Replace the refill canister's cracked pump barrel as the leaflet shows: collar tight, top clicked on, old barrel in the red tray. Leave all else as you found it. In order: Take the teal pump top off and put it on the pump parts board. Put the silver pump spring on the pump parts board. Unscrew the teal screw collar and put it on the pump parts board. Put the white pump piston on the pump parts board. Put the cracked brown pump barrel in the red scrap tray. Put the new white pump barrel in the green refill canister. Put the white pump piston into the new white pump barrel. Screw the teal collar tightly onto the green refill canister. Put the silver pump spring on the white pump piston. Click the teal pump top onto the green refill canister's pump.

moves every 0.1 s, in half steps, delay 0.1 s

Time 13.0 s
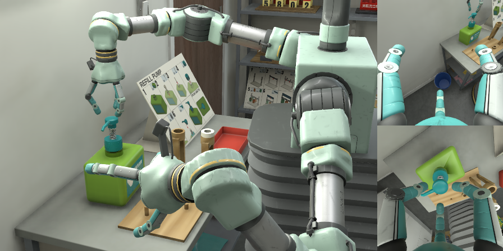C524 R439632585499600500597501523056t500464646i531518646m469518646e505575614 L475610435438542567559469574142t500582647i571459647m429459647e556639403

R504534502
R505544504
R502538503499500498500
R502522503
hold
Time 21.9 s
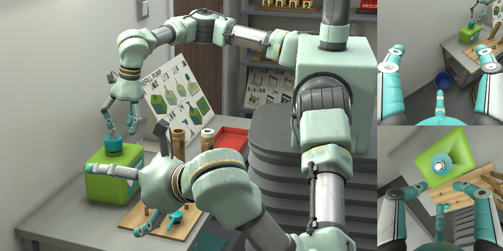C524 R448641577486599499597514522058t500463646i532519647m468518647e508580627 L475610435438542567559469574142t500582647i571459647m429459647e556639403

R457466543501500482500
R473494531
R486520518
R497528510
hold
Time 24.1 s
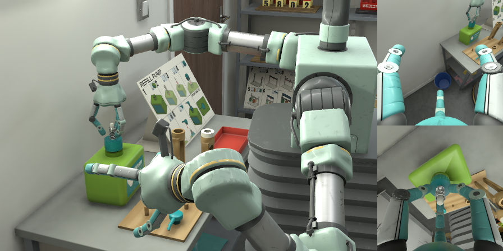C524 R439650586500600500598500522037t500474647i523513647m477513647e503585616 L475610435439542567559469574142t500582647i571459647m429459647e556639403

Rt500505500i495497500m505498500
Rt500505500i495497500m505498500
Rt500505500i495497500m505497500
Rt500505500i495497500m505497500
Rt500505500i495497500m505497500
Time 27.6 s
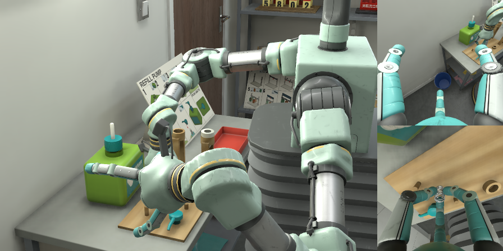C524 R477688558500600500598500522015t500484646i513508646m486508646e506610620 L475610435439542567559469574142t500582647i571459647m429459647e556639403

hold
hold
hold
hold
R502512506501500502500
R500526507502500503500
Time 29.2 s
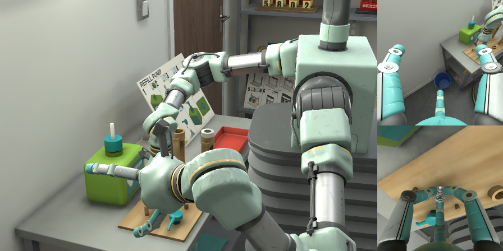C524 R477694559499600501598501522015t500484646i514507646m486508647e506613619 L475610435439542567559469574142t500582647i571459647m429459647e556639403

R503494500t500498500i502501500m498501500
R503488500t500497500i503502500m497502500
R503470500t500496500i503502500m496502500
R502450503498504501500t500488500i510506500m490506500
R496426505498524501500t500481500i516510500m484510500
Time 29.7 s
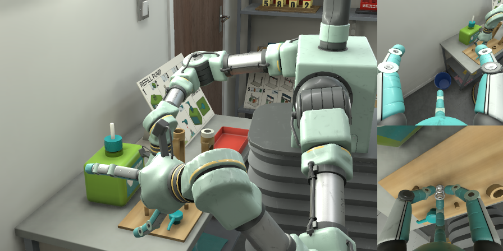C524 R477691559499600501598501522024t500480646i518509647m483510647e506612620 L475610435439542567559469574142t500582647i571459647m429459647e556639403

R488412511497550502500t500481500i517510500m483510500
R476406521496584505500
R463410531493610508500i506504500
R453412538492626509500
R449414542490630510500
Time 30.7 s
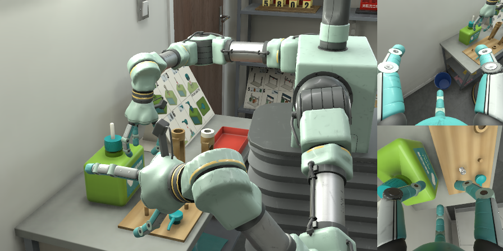C524 R460656571491600499529502404066t500459647i535520647m464521647e508599628 L475610435438542567559469574142t500582647i571459647m429459647e556639403

R444416542491632494500
R443418544493632490500
R441422542494630489500
R440430543494624489500
R444442542497612492500
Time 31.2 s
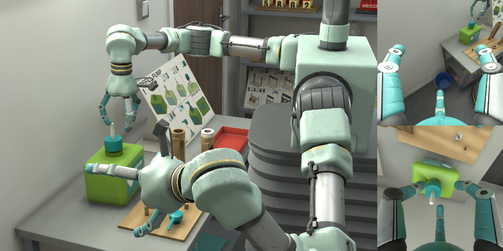C524 R447639580497600500437498423066t500459647i535520647m464521647e506591624 L475610435438542567559469574142t500582647i571459647m429459647e556639403

R457468535499588496500
R469492526500560497500
R484518515500532500500
R495532506
R502528503
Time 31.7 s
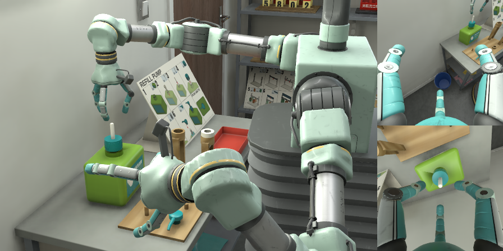C524 R439635586500600500406500465066t500459647i535520647m464521647e503587615 L475610435438542567559469574142t500582647i571459647m429459647e556639403

hold
R504502502
hold
hold
R503524500
R504552499502500499500
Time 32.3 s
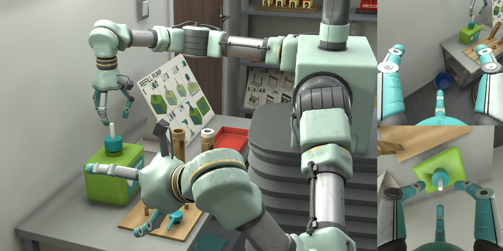C524 R439638586500600500406500466066t500459647i535520647m464521647e503590616 L475610435438542567559469574142t500582647i571459647m429459647e556639403

R506582501e498564494 Le497500500
R506594501
R504584502
R504562502
R504532502
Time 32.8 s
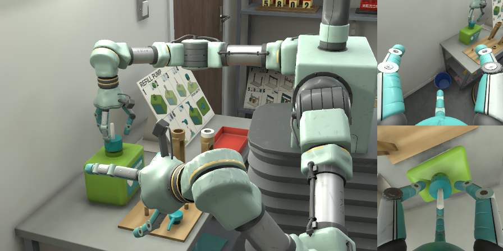C524 R439654586501600500406501466066t500459647i535520647m464521647e503601616 L475610435439542567559469574142t500582647i571459647m429459647e556639403

hold
hold
hold
Rt500504500i496498500m504498500
Rt500505500i496497500m505497500
Rt500505500i496497500
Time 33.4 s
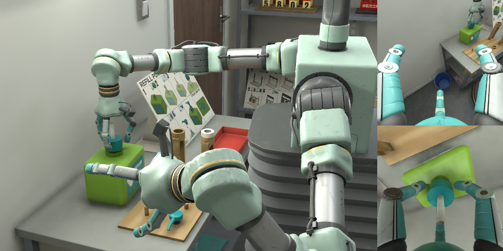C524 R439658586500600501406501466065t500459647i535520647m465521647e503604616 L475610435439542567559469574142t500582647i571459647m429459647e556639403

Rt500505500i496497500m505497500
Rt500505500i495498500m505497500
Rt500505500i495498500m505497500
Rt500505500i499500500m505497500
Rt500502500m501499500
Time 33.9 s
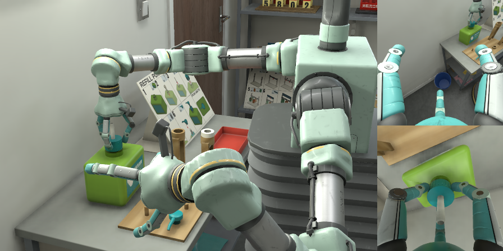C524 R439658586500600501406501466050t500468647i529517647m472516647e503604616 L475610435438542567559469574142t500582647i571459647m429459647e556639403

Rt500506498i491495497m509495497
Rt500512496i482490494m516490493
R503498500498496501500t500517493i477487490m522487489
R503496500498474501500t500516494
R504496502500446500500
R503496500500410500500m522489491
R503496500500384500500
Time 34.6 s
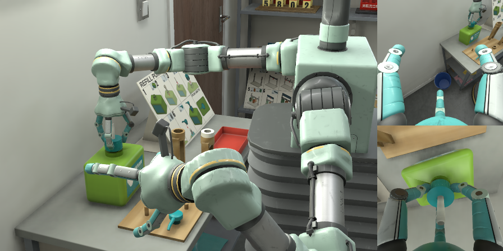C524 R439658586500600500414500449046t500470646i527516646m473515646e503603616 L475610435439542567559469574142t500582647i571459647m429459647e556639403

R503494500500368500500
R504494502500362500500
R504494502500360500500
R504496502500360500500
R504494502500360500500
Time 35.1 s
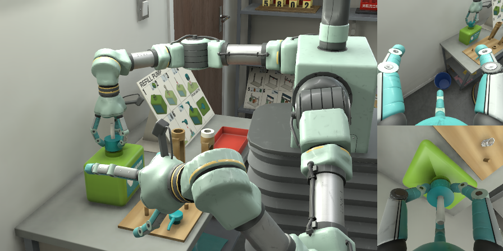C524 R439658586500600500494500400046t500470646i527516646m473515646e503599617 L475610435439542567559469574142t500582647i571459647m429459647e556639403

R504494502500360500500
R504496502500360500500
R504494502500362500500i480487491m523490490
R504494502500362500500
R504494502500362500500
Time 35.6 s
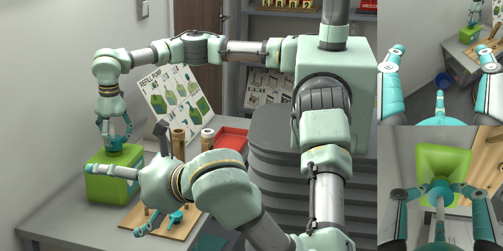C524 R439658586500600500583500443046t500470646i527516646m473515646e503595617 L475610435438542567559469574142t500582647i571459647m429459647e556639403

R504494502500360500500
R505494504500360500500e497496492
R505494504500360500500
R505496504500360500500
R504494505500360500500
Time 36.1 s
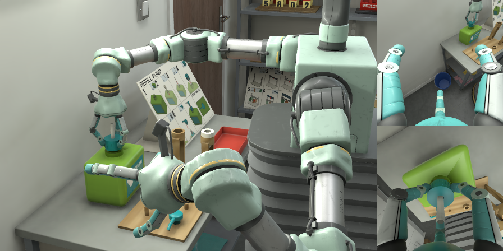C524 R439658585500600500591500542046t500470646i527516646m473515646e503593617 L475610435439542567559469574142t500582647i571459647m429459647e556639403

R504494505501360502500
R504494505501360502500
R504494505501360502500
R502494503502362499500
R502494503502362499500
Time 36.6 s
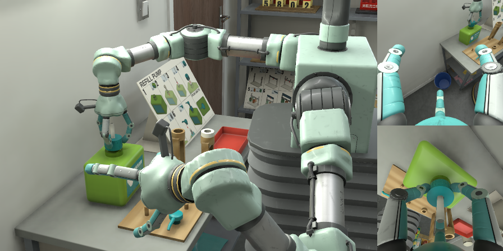C524 R439658585500600500511500599046t500470646i527516646m473515646e503590617 L475610435439542567559469574142t500582647i571459647m429459647e556639403

R502494503500362500500
R502494503500368500500
R502494503500388500500
R502496503500416500500
R502496503501450502500
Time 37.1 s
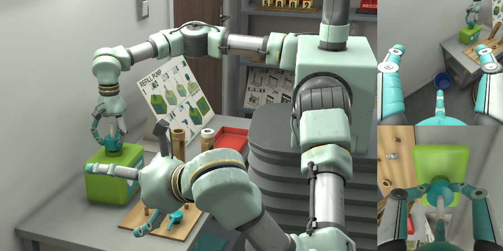C524 R439658586500600500426500567046t500470646i527515646m473515646e503588615 L475610435439542567559469574142t500582647i571459647m429459647e556639403

hold
hold
hold
R502494503500500500500t500512496i484491494m517493494
R502494503500506500500t500504499i495497499m506498499
R502494503500530500500t500499500i501500500m499500500
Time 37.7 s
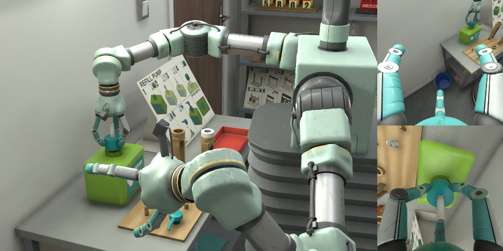C524 R439658586500600501416500555046t500469646i528515646m473515646e503587615 L475610435439542567559469574142t500582647i571459647m429459647e556639403

R502496503500562500500t500498500i502501500m498501500
R503498500498600501500t500497500i502502500m497502500
R503498500498626501500t500497500i503503500m496502500
R503498500498642501500t500493500i506505500m493504500e499516498
R504498502500646500500i505503500
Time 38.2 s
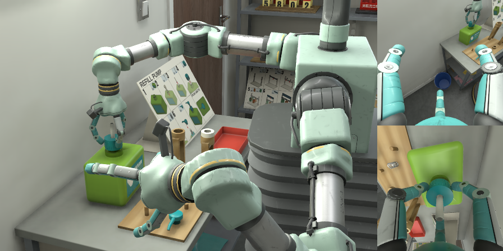C524 R439657586500600500452500588054t500465647i531517647m470517647e503588616 L475610435438542567559469574142t500582647i571459647m429459647e556639403

R506498501500648500500i503502500
R506498501500648500500
R506498501500650500500
R504498502500650500500
R503498500501650502500e497518492
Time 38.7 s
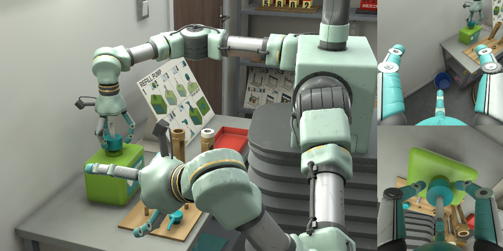C524 R439657586500600500556500583066t500459647i535520647m465520647e503590616 L475610435439542567559469574142t500582647i571459647m429459647e556639403

R503498500501650502500
R503498500501648502500
R504496502498648501500
R504498502498648501500
R504498502498650501500
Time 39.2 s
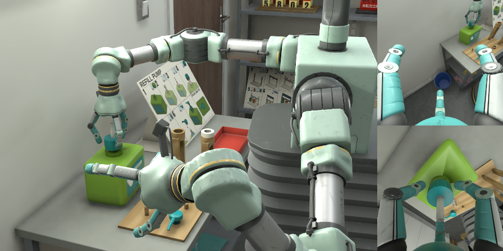C524 R439657586500600501599500488066t500459647i535520647m464520647e503593616 L475610435439542567559469574142t500582647i571459647m429459647e556639403

R504498502500648500500
R504496502500644500500e498522491 Le497498500
R504498502500620500500
R503498500500592500500
R501498502500554500500
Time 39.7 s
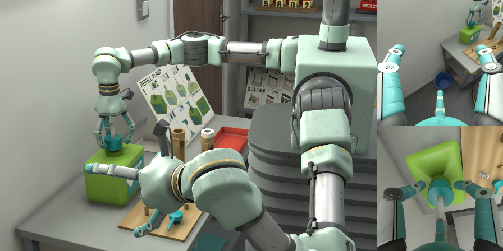C524 R439657586500600500538500407066t500459647i535520647m464520647e503597617 L475610435439542567559469574142t500582647i571459647m429459647e556639403

R504498502500526500500
hold
hold
hold
Rt500504500i496498500m504498500
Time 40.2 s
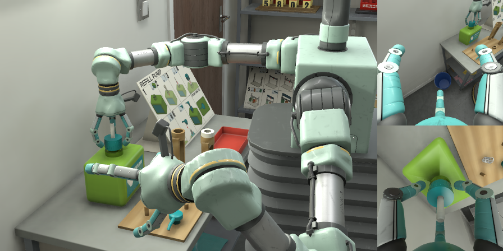C524 R439657586500600500515500401066t500459647i535520647m464520647e503598617 L475610435438542567559469574142t500582647i571459647m429459647e556639403

Rt500505500i495498500m505497500
Rt500505500i495498500
Rt500505500i495497500m505497500
Rt500505500i495497500m505497500
Rt500505500i495497500m505497500
Rt500505500i499500500m501500500
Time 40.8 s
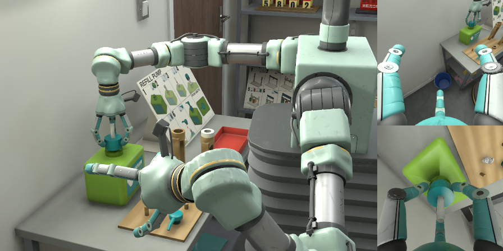C524 R439657586500600500515500401052t500466647i529517647m470517647e503598617 L475610435439542567559469574142t500582647i571459647m429459647e556639403

Rt500501500i497499499m503499499
Rt500505498i492496497m508496497
R503498500t500508497i487492495m513492495
R503498500500496500500t500510497i485491495m515491495
R503496500500472500500
R503496500500440500500m514493495
R504496502500400500500t500510497i486493495
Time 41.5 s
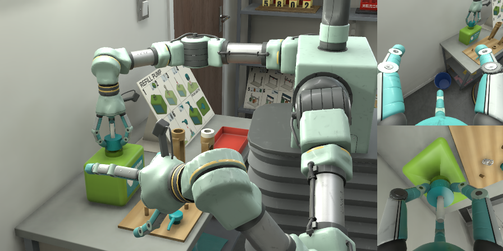C524 R439657586500600501523500403048t500469646i528516647m471515647e503598617 L475610435438542567559469574142t500582647i571459647m429459647e556639403

R504496502500374500500
R504496502500358500500
R504496502500352500500
R504496502500350500500
R504496502500350500500
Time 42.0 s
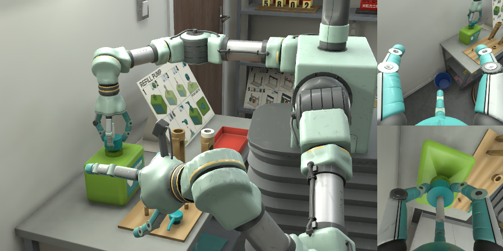C524 R439657586500600501592500462048t500469647i527516647m471515647e503594617 L475610435439542567559469574142t500582647i571459647m429459647e556639403

R504496502500352500500
R504496502500352500500m515495495
R504494502500350500500
R504496502500350500500
R504496502502350499500
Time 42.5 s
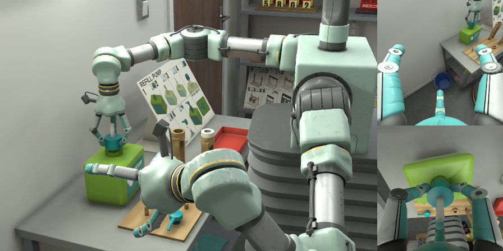C524 R439657586500600500576500565048t500469647i527516647m471516647e503591617 L475610435438542567559469574142t500582647i571459647m429459647e556639403

R505496504502352499500
R505494504502352499500
R505494504500352500500
R504496505500352500500e497500492
R504496505500356500500
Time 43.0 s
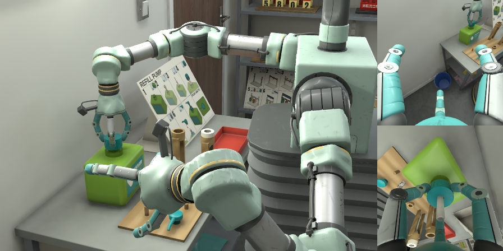C524 R439657585500600500477500597048t500469647i528515647m472516647e503588616 L475610435439542567559469574142t500582647i571459647m429459647e556639403

R504496505500378500500
R504496505500408500500
R502496503500446500500
hold
hold
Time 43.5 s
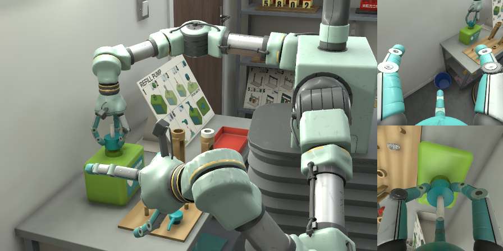C524 R439657585500600500417500556048t500469646i528515647m472516647e503587616 L475610435439542567559469574142t500582647i571459647m429459647e556639403

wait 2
R502494503t500505498i493497498m507497498
R502494503501504502500t500501500i499500500m501500500
R502494503501528502500t500498500i501501500m499501500
R502496503500560500500t500497500i502501500m498502500
R502498503500600500500t500497500i503502500m497502500
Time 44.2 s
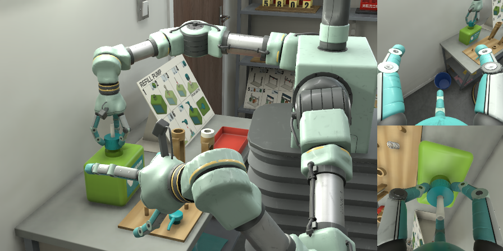C524 R439657586500600500419500558050t500467647i529516647m471516647e503587616 L475610435439542567559469574142t500582647i571459647m429459647e556639403

R504500502500626500500t500493500i506504500m493504500
R506500501500642500500m495503500
R506498501498648501500
R504498502498650501500
R504498502500650500500e500520497
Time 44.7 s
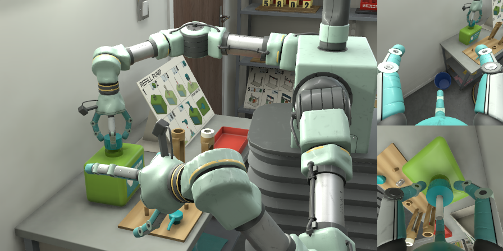C524 R439657586500600500493500600064t500460647i535520647m465520647e503588616 L475610435439542567559469574142t500582647i571459647m429459647e556639403

R503498500500648500500
R503498500500648500500
R503498500501648502500
R504498499501650502500
R504498502501650502500
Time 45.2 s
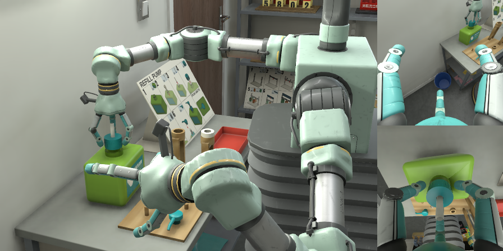C524 R439657586500600500586500551065t500459647i535520647m465520647e503591616 L475610435439542567559469574142t500582647i571459647m429459647e556639403

R504498502498650501500
R504498502498648501500
R504498502498648501500
R504498502500648500500
R504498502500644500500
